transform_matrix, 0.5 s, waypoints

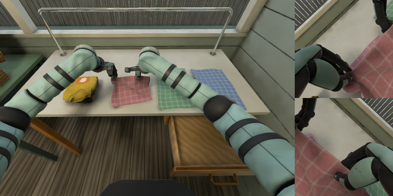R 622 50 942, -2 18 -98, 99 13 1, 0, tips 14 36 102, 17 48 104, 4 49 104. L 622 171 949, -2 -17 -99, -99 12 0, 0, tips 14 -37 102, 19 -48 105, 3 -45 103. Base. Head 0 43. Camera 142 1 1363, 64 0 -77, 0 -100 0
right matrix: -0.132 0.991 -0.017 0.622 0.975 0.133 0.176 0.050 0.176 0.007 -0.984 0.942; gripper: 0.000; thumb: 0.014 0.036 0.102; index: 0.017 0.048 0.104; middle: 0.004 0.049 0.104
left matrix: -0.115 -0.993 -0.019 0.622 -0.978 0.117 -0.172 0.171 0.173 -0.002 -0.985 0.949; gripper: 0.000; thumb: 0.014 -0.037 0.102; index: 0.019 -0.048 0.105; middle: 0.003 -0.045 0.103
base: 0.000 0.000 0.000
head: 0.000 0.751

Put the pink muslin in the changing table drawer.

right matrix: -0.132 0.991 -0.017 0.601 0.975 0.133 0.175 0.047 0.176 0.006 -0.984 1.015; thumb: 0.015 0.048 0.097; index: 0.017 0.039 0.101; middle: 0.004 0.046 0.102
left matrix: -0.116 -0.993 -0.019 0.601 -0.978 0.117 -0.171 0.168 0.173 -0.001 -0.985 1.038; thumb: 0.015 -0.049 0.096; index: 0.017 -0.036 0.100; middle: 0.004 -0.043 0.102
head: -0.003 0.752
